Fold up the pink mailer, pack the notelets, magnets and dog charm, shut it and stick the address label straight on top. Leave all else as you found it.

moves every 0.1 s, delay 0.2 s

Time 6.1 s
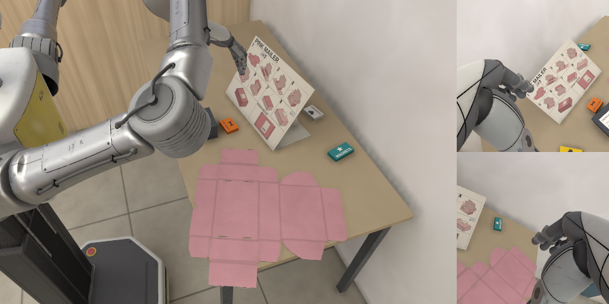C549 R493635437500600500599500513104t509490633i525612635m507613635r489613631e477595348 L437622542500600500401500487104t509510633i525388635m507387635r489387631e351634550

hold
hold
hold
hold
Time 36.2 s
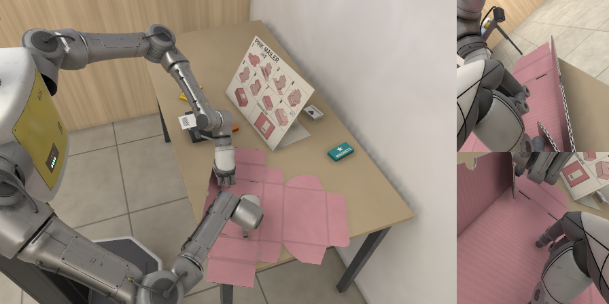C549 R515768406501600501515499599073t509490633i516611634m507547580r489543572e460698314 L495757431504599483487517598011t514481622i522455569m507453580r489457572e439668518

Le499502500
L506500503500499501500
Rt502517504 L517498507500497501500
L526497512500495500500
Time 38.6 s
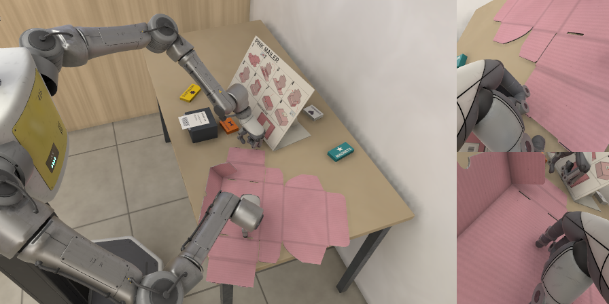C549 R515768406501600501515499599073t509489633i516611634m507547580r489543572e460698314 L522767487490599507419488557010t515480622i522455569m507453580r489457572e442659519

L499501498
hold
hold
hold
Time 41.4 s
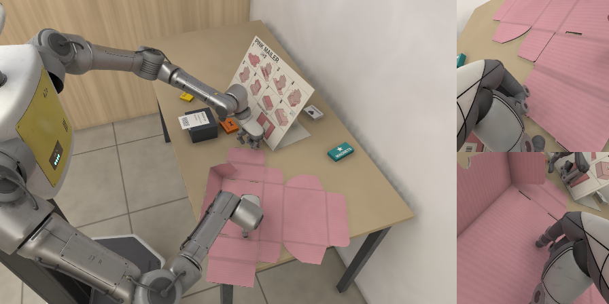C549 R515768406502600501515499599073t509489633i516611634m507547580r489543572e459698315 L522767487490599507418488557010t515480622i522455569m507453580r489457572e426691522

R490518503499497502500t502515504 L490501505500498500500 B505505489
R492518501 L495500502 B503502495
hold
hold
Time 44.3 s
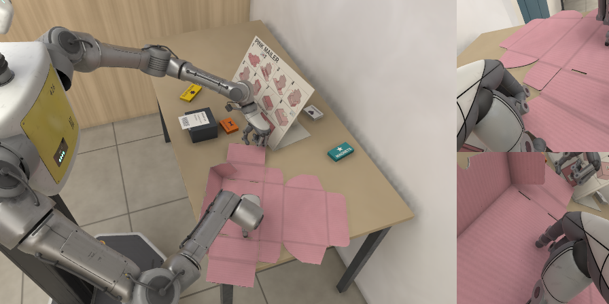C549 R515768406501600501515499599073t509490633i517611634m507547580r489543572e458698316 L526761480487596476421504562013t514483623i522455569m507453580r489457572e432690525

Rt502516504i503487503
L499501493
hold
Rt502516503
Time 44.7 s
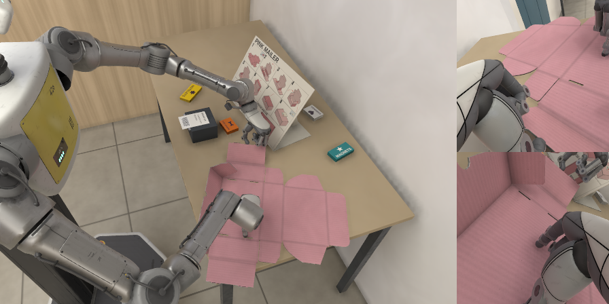C549 R515768406501600501515499599073t509490633i516611634m507547580r489543572e458698316 L526757477486596476421504562013t514483623i522455569m507453580r489457572e432688526

L500503497500500500500
Rt502516503 L500507502503500500500
R495517497 L500510508507499499500
L501513515510499498500
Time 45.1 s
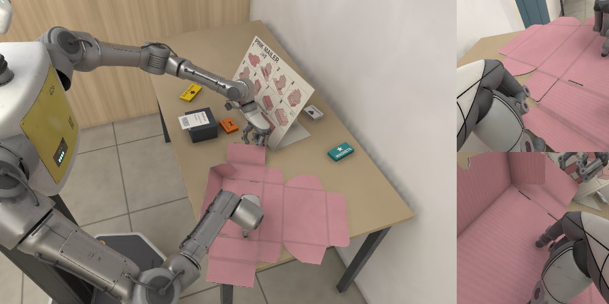C549 R515768406501600501515499599073t509490633i516611634m507547580r489543572e458698316 L526757477486596477421504562013t514483623i522455569m507453580r489457572e432688526

L501516519512500498500e501497501
L500520514513500498500
Rt502515504 L499521506513500498500
L498521500511500499500
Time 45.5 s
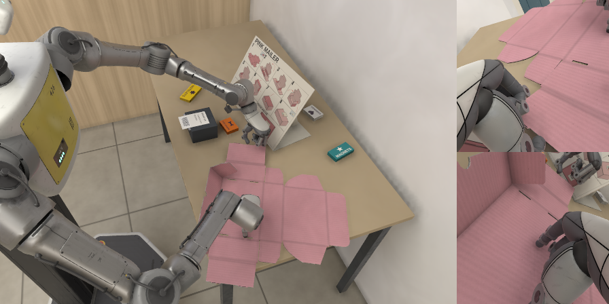C549 R515768406501600501515499599073t509490633i516612634m507547580r489543572e458698316 L526763484488599490421497562011t515481622i522455569m507453580r489457572e432688526

L499517497509500499500
L499509495
L499503492502500499500
L499501490
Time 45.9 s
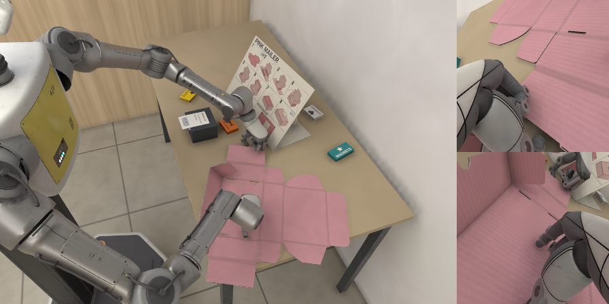C549 R515768406501600501515499599072t509490633i516612634m507547580r489543572e458698316 L526771486490599506421488560011t515480622i522455569m507453580r489457572e433691524

L499499490
L498491491500501500500
L497482492500503500500
L496473490500506501500
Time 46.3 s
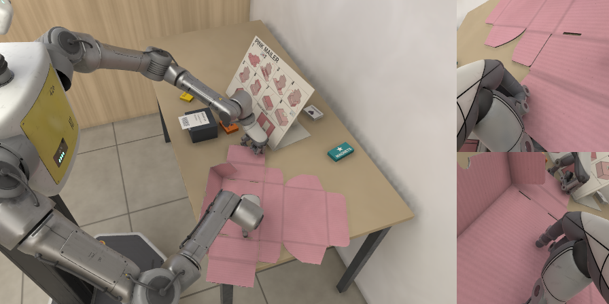C549 R515768406501600501515499599072t509490633i516612634m507547580r489543572e458698316 L525771482491599508421488560011t514481622i522455569m507453580r489457572e433692523

L495468486500508501500
Rt502514503 L495468484500510500500
L494470481500512500500
L493472477500512501500
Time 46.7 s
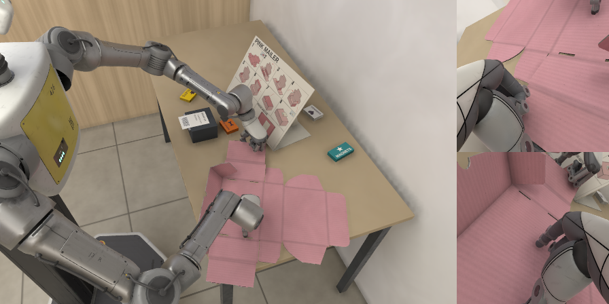C549 R515768406501600501515499599072t509490633i516612634m507547580r489543572e458698316 L523761478491599508426488567011t515480622i522455569m507453580r489457572e433687526

L492475474500512501500
L492478472500512501500
L492480470500512501500
L492483468500510501500
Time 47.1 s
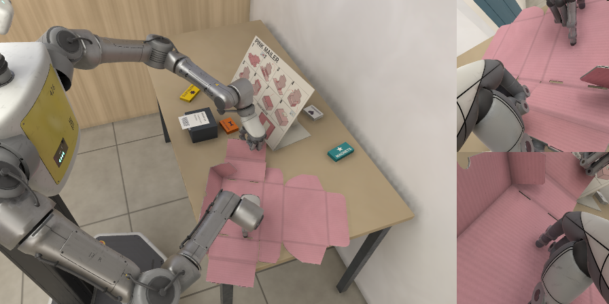C549 R515768406501600501515499599073t509490633i516612634m507547580r489543572e458698316 L520748469493599510440488579011t515481622i522455569m507453580r489457572e435682528

L492485466499508501500
L493489466
L494492467
L494495472
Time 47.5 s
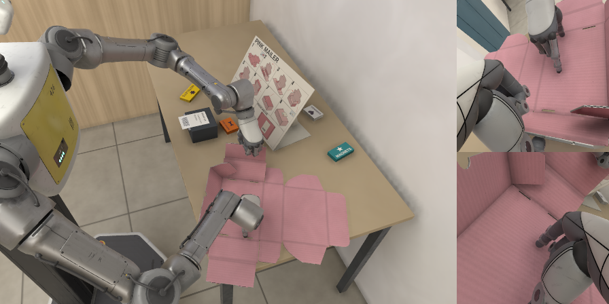C549 R515768406501600501515499599073t509490633i516612634m507547580r489543572e458698316 L517741455494599511453488587011t515481622i522455569m507453580r489457572e440680525

L497498482500500500500
L501502503
L506506524
L514510537500497500500
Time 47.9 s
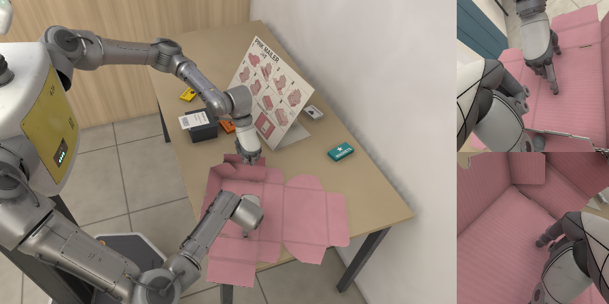C549 R515768406501600501515499599073t509490633i516612634m507547580r489543572e458698316 L514738444494599511454488588011t515481622i522455569m507453580r489457572e443682521

L521514542500494500500
L529517538500491500500e503497499
L537518531500489500500
L545517522500490500500
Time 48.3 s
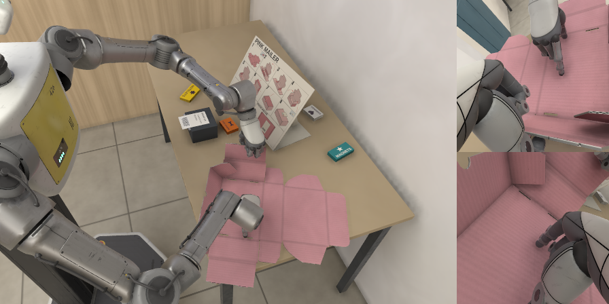C549 R515768406501600501515499599073t509490633i516612634m507547580r489543572e458698316 L520742458494599511450488586011t515481622i522455569m507453580r489457572e441680524

L549515513501492499500
L547515500501494499500
L541518490501495499500
L528524484501492499500
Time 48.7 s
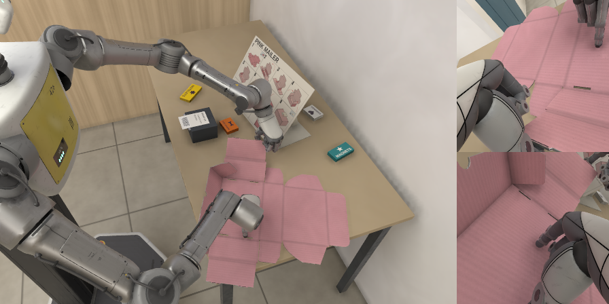C549 R515768406501600501515499599073t509490633i516612634m507547580r489543572e458698316 L538750468492599509438488578011t515480622i522455569m507453580r489457572e449680516

Rt502513503 L515530483501488499500
Rt502512503 L506530488501487499500
Rt501511503i502486504 L501526494501487499500
L499515498501492498500
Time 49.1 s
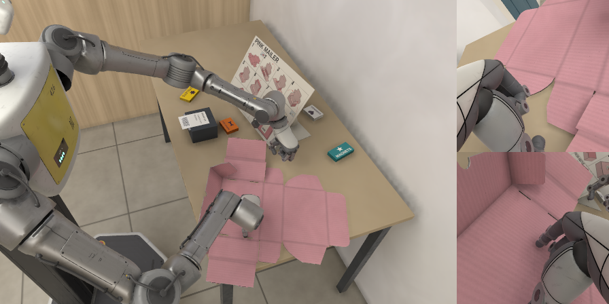C549 R515768406501600501515499599073t509490633i516612634m507547580r489543572e458698316 L551762462490599508427487568011t515480622i522455569m507453580r489457572e457686497

Rt501510502
Ri503487503
L500500499500500500500
Ri503488503 L501501499
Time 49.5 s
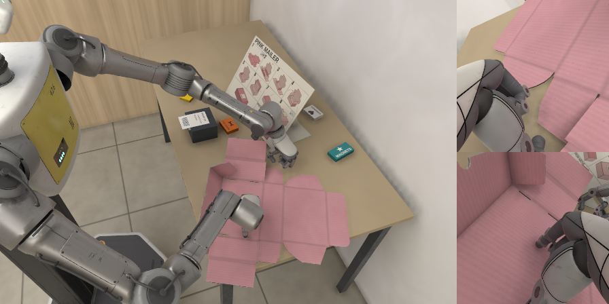C549 R515768406501600501515499599073t509489633i516610635m507547580r489543572e458698316 L551767462490599507421488560011t515480622i522455569m507453580r489457572e456688496

Rt501509503 L501505499498499500500
Rt501508502i503487503 L501510499495499501500
Rt501507502 L501512499494500501500
L502510498495500501500
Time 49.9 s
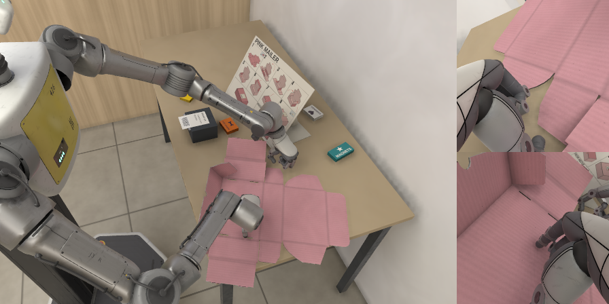C549 R515768406501600501515499599073t509489633i516611635m507547580r489543572e458698316 L551768461490599505421489560011t515480622i522455569m507453580r489457572e456689494

R495517496498499502500 L501506496497500500500
L500502494
R495518497t501507501i504487503 L499503492
L499503492
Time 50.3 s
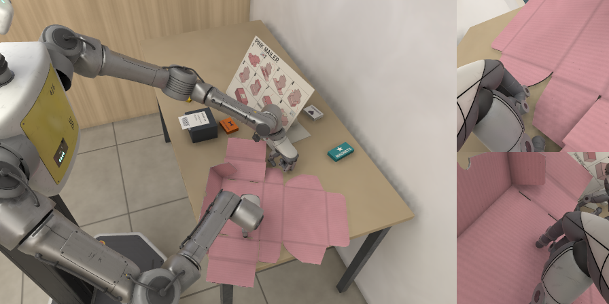C549 R515768406501600502515498599074t509488632i516611634m507547580r489543572e458698316 L552771460489599499421492561011t515481622i522455569m507453580r489457572e458689491

Rt501507501
Rt501506501
hold
R495518497
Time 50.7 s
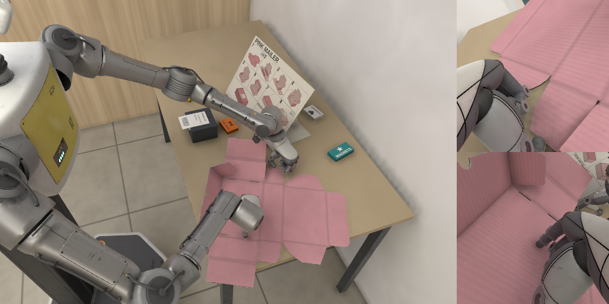C549 R515768406501600502515498599074t509489632i516611634m507547580r489543572e458698316 L552771459489599499421492561012t514481622i522455569m507453580r489457572e458689490

hold
L499500496497499500500
Ri505486504 L500497496495499501500
L499496496494499501500
L499494496493500501500
L499494496492500501500
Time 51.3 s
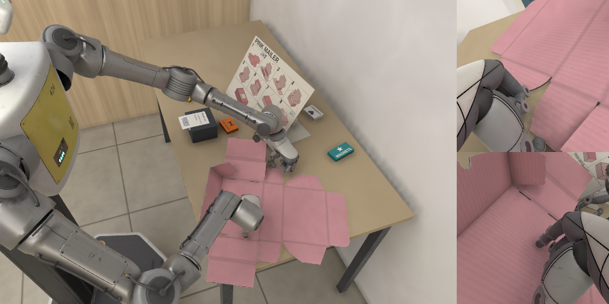C549 R515768406501600502515498599074t509489632i516611634m507547580r489543572e458698316 L552771459489599496421493561012t514482623i522455569m507453580r489457572e458689490

L500493495493499501500
L500492494494499501500
L499491493495499501500
L499491492
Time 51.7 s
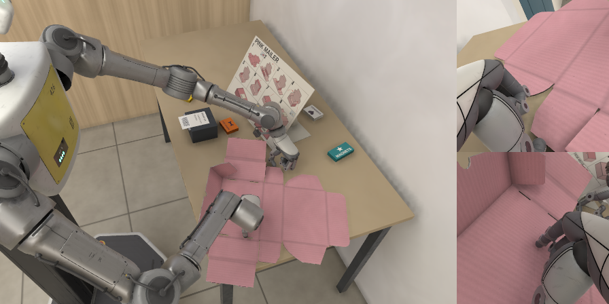C549 R515768406501600502515498599073t509489632i516611635m507547580r489543572e458698316 L552768458487598485421499561013t514483623i522455569m507453580r489457572e458688491

L498491491
L498491490e499498507
L498491488
L498492487
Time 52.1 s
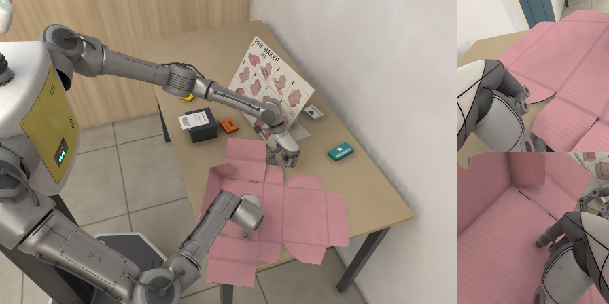C549 R515768406501600502515498599073t509489632i516611635m507547580r489543572e458698316 L552764457487598482421501561014t514483623i522455569m507453580r489457572e458688494

L498494487
L498497489
hold
L499504494
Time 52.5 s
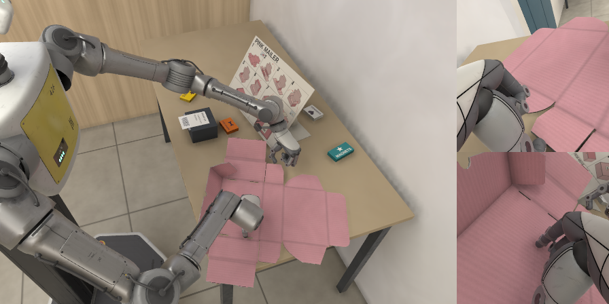C549 R515768406501600502515498599073t509489632i516611635m507547580r489543572e458698316 L551759455487598482421500561013t514483623i522455569m507453580r489457572e457686497

hold
hold
L500507501503500499500
L500512509508500498500
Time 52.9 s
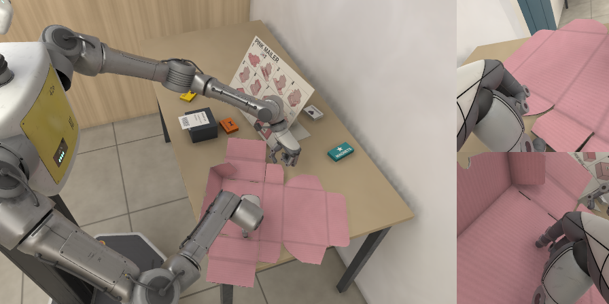C549 R515768406501600502515498599073t509489632i516611635m507547580r489543572e458698316 L551758454487598482421500561013t514483623i522455569m507453580r489457572e457686497

L500518513512499498500
Ri504486503 L499522514514499498500
L499523508513500498500
L499521501510500499500
